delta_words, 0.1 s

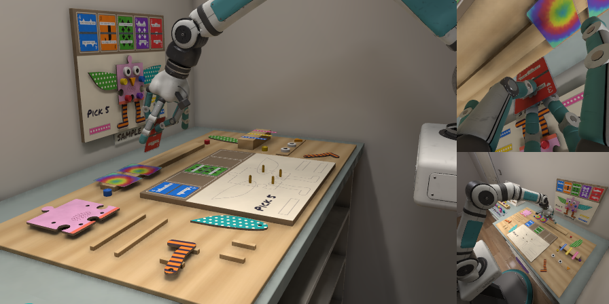R -183 222 1055, -38 91 19, -81 -42 41, 0, tips 0 -6 145, 91 -29 144, 6 6 147, -6 7 147, -90 -29 145. Base. Camera 336, 0 27 96, 100 0 0

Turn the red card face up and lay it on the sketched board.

R right 2 away 1 cw 1t500505497i499500500m494494495r506494496l500500500 B500500500
